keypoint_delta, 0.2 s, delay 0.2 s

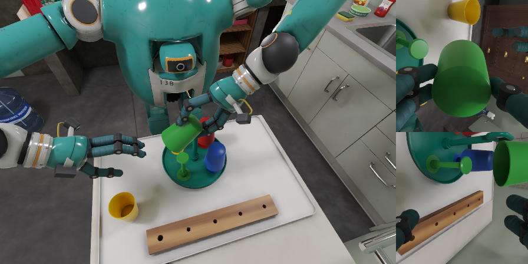R -146 401 210, 74 64 22, 61 -77 18, 88, tips 0 -53 146, 12 52 147, -12 52 147. L 1 362 291, -68 71 -20, -68 -71 -20, 49, tips 0 34 145, 12 -32 147, -12 -33 147. Base. Camera 628, 3 80 60, 100 -4 0

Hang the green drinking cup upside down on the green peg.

R507505494460519487490537496t500500500i500500500m500500500 L479496495540551510534512508t500490498i500508499m500509498 B500500500
